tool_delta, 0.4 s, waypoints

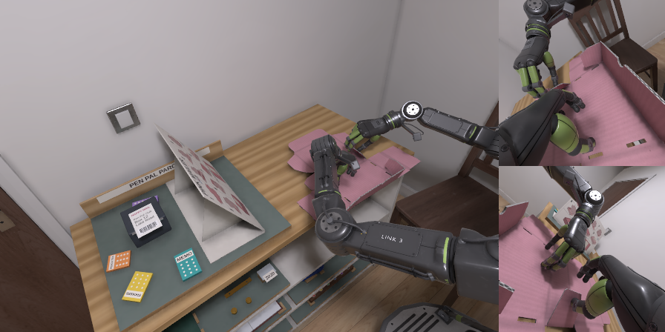R 312 721 875, -50 86 11, -85 -45 -28, 39, tips 14 20 124, 24 74 125, 6 74 125, -10 40 66, -21 39 59. L 252 768 770, 0 100 1, -77 1 -64, 60, tips 15 -10 124, 24 -85 125, 6 -85 125, -10 -40 66, -22 -40 59. Base. Camera 785, -8 66 75, 99 12 0

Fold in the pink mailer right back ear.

R513508530500500500499t500502500m500500500r500501499l499500500 L501500508499501500503t500500501i500500500m500493501r500501500l500500500 B500500500
